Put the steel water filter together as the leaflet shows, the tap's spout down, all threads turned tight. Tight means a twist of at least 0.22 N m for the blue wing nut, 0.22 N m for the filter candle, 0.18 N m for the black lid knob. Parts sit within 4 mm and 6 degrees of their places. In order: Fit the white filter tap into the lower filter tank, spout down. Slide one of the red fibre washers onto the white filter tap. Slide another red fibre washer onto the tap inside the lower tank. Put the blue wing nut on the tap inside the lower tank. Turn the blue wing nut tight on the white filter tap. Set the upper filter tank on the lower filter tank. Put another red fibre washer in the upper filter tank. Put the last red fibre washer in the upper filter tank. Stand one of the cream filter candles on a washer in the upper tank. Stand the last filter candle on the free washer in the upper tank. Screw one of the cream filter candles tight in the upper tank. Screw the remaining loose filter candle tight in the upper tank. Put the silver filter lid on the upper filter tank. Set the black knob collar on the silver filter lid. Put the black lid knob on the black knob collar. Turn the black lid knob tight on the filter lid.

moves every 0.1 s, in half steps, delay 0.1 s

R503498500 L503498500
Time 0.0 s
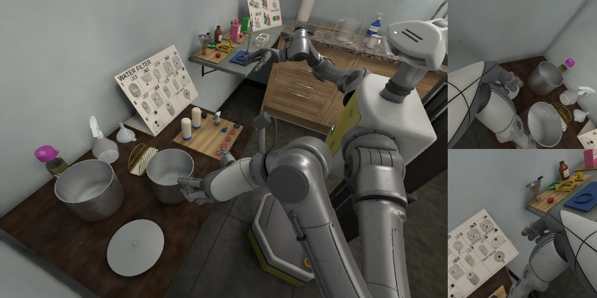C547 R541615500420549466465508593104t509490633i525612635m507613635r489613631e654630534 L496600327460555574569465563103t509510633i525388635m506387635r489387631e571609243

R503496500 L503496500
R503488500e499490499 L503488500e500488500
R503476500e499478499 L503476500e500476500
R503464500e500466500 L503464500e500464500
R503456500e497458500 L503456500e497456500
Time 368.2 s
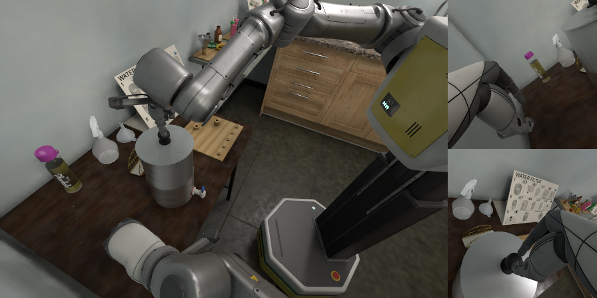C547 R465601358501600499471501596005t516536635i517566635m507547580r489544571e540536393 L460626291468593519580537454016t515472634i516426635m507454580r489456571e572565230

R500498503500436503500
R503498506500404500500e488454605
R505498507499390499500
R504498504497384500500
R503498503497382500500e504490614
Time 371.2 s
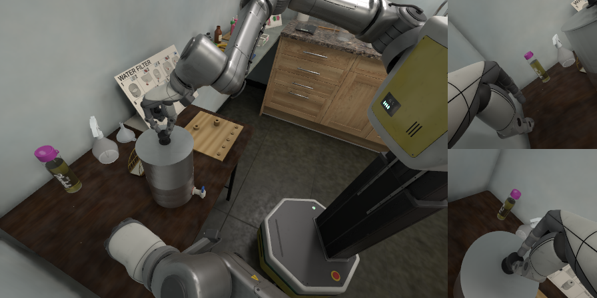C547 R465602359501600498414501550004t516537634i517565635m507547580r489544571e537528419 L460626291468593519580537454016t515472634i516426635m507454580r489456571e571565230

R501512501503612500500e505548361
R503512500503606500500i500500501
R503504500503574500500
R504492501503534503500
R503490503
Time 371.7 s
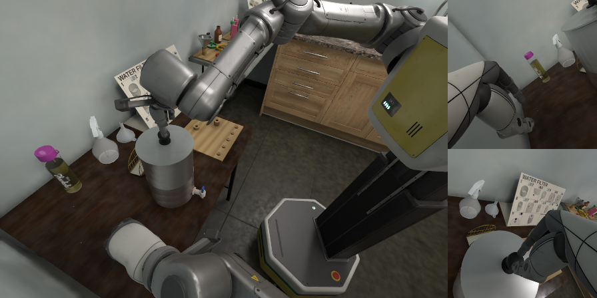C547 R465602358501600499469502595004t516536634i517566636m507547580r489544571e540537394 L460626290468593519580537454016t515472634i516426635m507454580r489456571e571565230

R504490504i500499499
R506492503501500501500
hold
hold
R502500504500458500500
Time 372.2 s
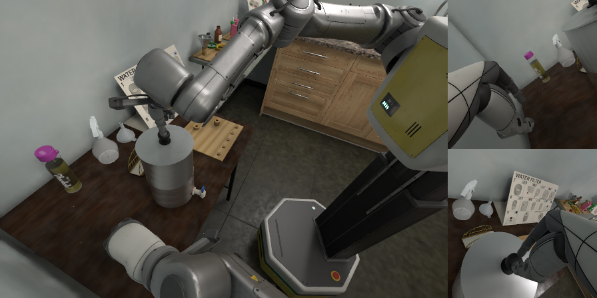C547 R465601358500600500470500596004t516536634i517565635m507547580r489544571e540536393 L460626290468593519580537454016t515472634i516426635m507454580r489456571e572565230

R500500506500414500500e485458600
R503498508499392501500
R505496507497386500500
R504498501497382500500e501484617
R503500500497382500500
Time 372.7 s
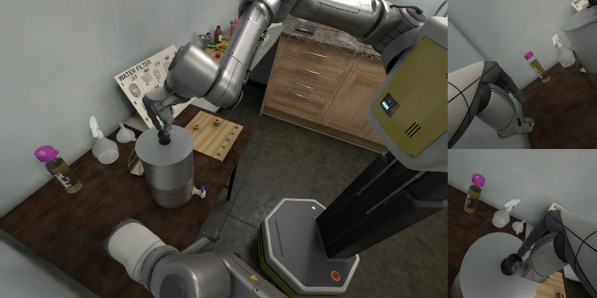C547 R465601359500600500411500545004t516536634i517565635m507547580r489544571e538527423 L460626291468593519580537454016t515472634i516426635m507454580r489456571e571565230

R504500501497382500500e509504597
R503498503497384500500
R502496504497394500500e509504552
R502496504497412500500e507496522
R501496501496422502500
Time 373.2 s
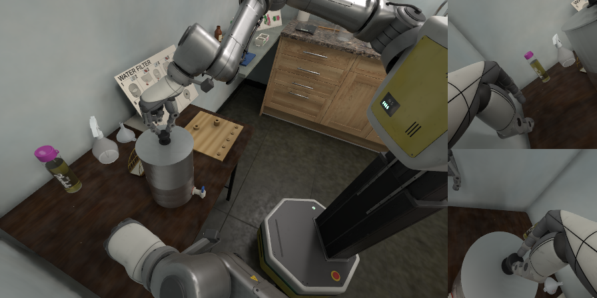C547 R465602358501600501414501449004t516536634i517565635m507547580r489544571e540526439 L460626291468593519580537454016t515472634i516426635m507454580r489456571e572565230

R501496501499424501500
R501498501499424501500e487574496
R503498503500424500500
R503504506499444499500
R506506503499472499500
